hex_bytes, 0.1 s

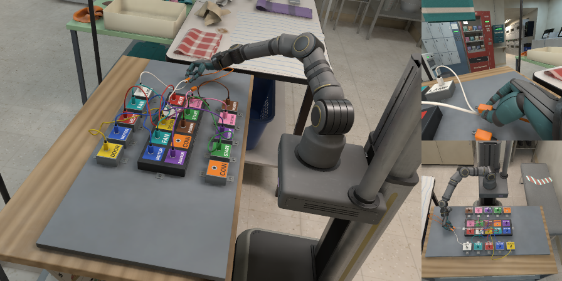R -23 723 1260, -55 63 -56, -72 -1 70, 2, tips 12 28 104, 13 49 105, 5 37 56. Base. Camera 780, 6 63 77, 100 -9 0

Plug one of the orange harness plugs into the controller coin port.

9327927AC82B7567DEFFF80C8137F78017E77F78008017EF800800800
